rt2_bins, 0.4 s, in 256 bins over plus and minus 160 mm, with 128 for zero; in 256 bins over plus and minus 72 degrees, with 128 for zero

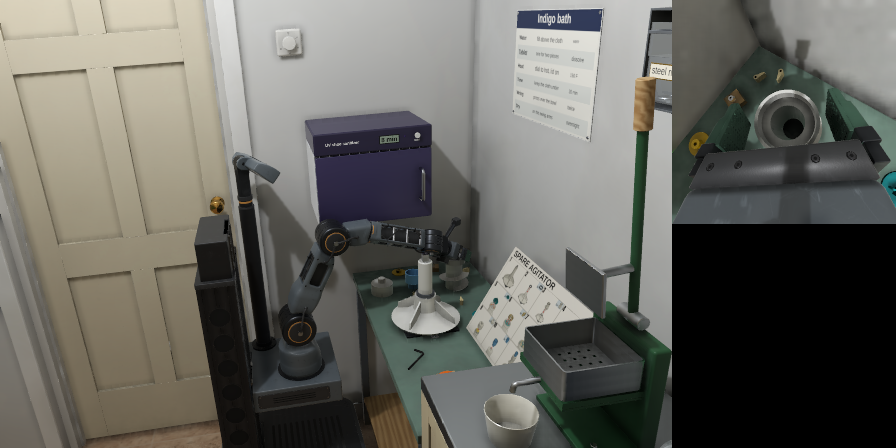R 645 144 132, 62 56 -55, 67 -74 0, 94. Base. Camera 8 -1577 963, 12 93 -36, 99 -15 -6

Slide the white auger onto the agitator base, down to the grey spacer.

0 128 128 122 128 128 128 76 128 128 128
